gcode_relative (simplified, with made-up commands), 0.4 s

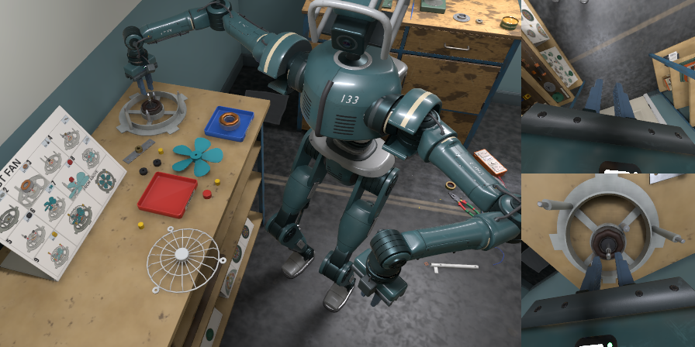R 265 -691 118, 0 0 -100, 100 10 0, 24. L 429 366 149, 0 0 -100, 20 98 0, 20. Base. Camera 903 476 1065, -48 -45 -75, -67 74 -2

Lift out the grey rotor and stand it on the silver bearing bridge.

T1 G91 G1 X0.2 Y0.2 Z-26.4 A0.1 B0.2 C0.0 S17.2
